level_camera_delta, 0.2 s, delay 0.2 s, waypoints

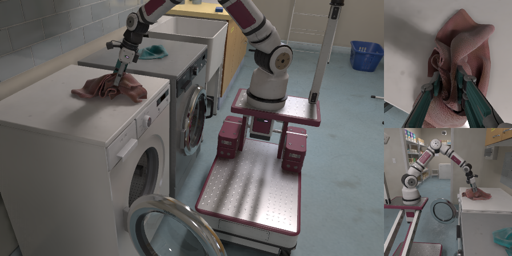R -290 508 1237, -39 92 -5, -16 -2 99, 27. Camera 1435, 2 51 86, 100 -4 0

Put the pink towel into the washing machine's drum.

R545434464500500500492
